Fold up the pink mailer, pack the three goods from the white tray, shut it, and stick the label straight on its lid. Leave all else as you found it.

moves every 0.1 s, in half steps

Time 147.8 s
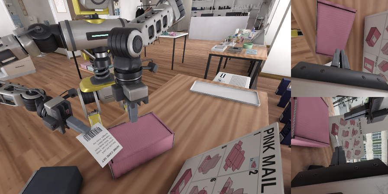C531 R458573323586527457522404484000e340535352 L489568328500600500549500413004e523498390

R565508567491536491500
R561510567489536491500
R559510569487536490500
R557512574487536490500
R557514574489536489500
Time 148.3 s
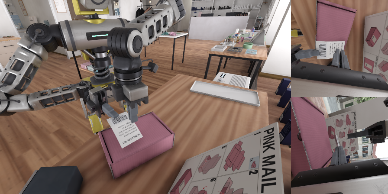C531 R475575341569514429509401489000e366566351 L489568328500600500549500413004e523498390

R541508555491526493500
R517502524496512497500
R502500504
hold
hold
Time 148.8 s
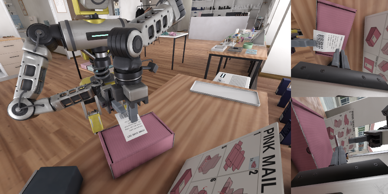C531 R479576347563510423505401491000e379577358 L489568328500600500549500413004e523498390

hold
hold
R500530496 L502528498
R497558494502498502500 L505558495
R498558496509498505500 L505574493
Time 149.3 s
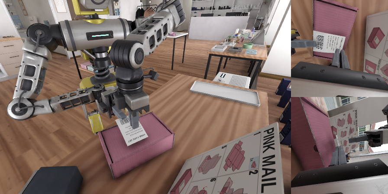C531 R478584346564512424506401490000e377577359 L490576327500600500549500413004e523501389

R498538500517500508500 L503570494
R497530504522500511500 L505568495
R497526506520500512500 L505566495
R497516504511500507500 L503558496
L500544500
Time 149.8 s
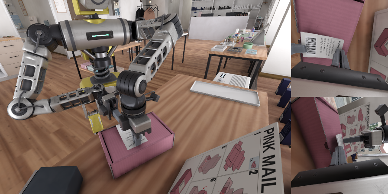C531 R478590347562527427513404476000e377578359 L491593326500600500549500413004e521512387

L500522500
R500500500
hold
hold
R500500500500500500512
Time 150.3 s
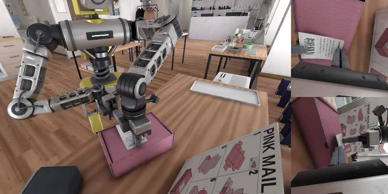C531 R478590347562527427513404476006e377577359 L491594326500600500549500413004e521513386

hold
hold
hold
R498498500
R493496505
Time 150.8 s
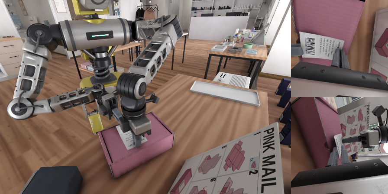C531 R477590347562527427513404476012e377577359 L491594326500600500549500413004e521513386

R475494509 L499502504
R449494510 L493488511
R432494502e437470496 L483482528e511470509
R428490489 L473486546e513464510
R445492481 L475506545
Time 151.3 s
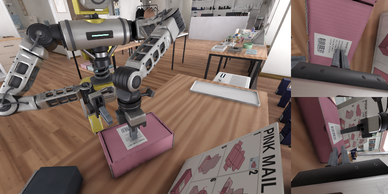C531 R462588347562527427513404476012e364572359 L487592333500600500549500413004e523508388

R472496487 L485522528
L493522511
L499512504
L497500504
L495486511
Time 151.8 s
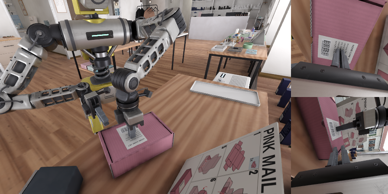C531 R461588346562527427513404476012e360569359 L485594336500600500549500413004e524508388

L487480524
L477488541
L473508544
L485524528
L494524513
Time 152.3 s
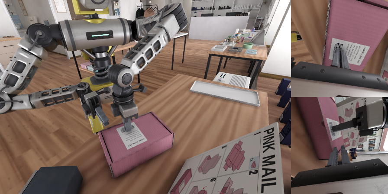C531 R461587346562527427513404476012e360569359 L481594344500600500549500413004e525505390

L499514504
hold
hold
R467498480500486502504 L504476501502502502512
R433492462500472500528 L512444501502502502540
R418488456500468500500 L522422497500500500532
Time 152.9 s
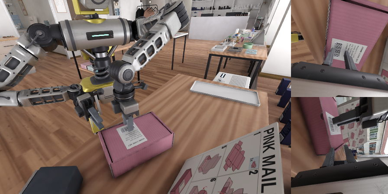C531 R454587342569527433516404478040e349558357 L482589344500600500549500413044e527502391

R423488461500468500535 L530422498500500500536
R427488463500470500500 L536422496500500500500e520456528
R431492466500472500500 L532426496
R455498479500482500500 L520454500
L508484501
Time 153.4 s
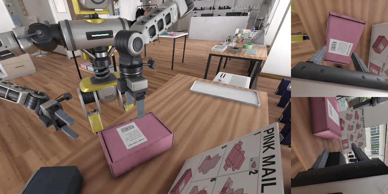C531 R436584334583527452521404483075e331529362 L490570344500600500549500413080e532493398

hold
hold
hold
hold
hold
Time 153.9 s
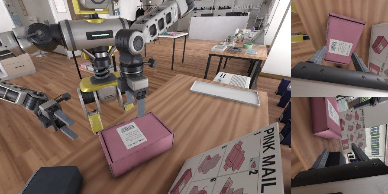C531 R436585334584527452521404483075e331529362 L490570344500600500549500413080e532492398

hold
hold
hold
hold
hold
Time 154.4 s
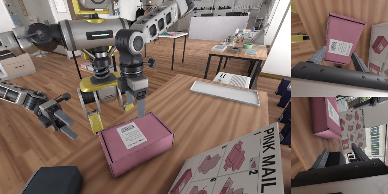C531 R436585334584527452521404483075e331529362 L490570344500600500549500413080e532492398

done
